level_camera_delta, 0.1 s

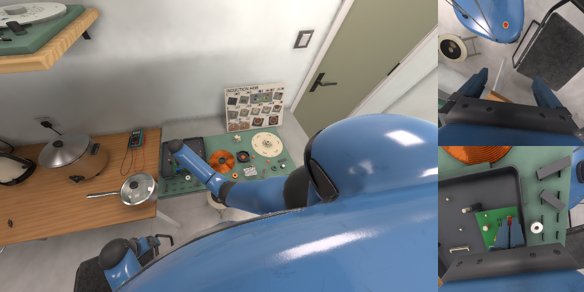R -170 771 384, 12 99 3, 19 0 -98, 7. L -308 759 -12, 0 100 0, -79 0 -62, 94. Base. Camera 1621, 0 82 57, 100 0 0

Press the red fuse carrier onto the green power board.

R500511500499500500493 L499500502500500500500 B500500500
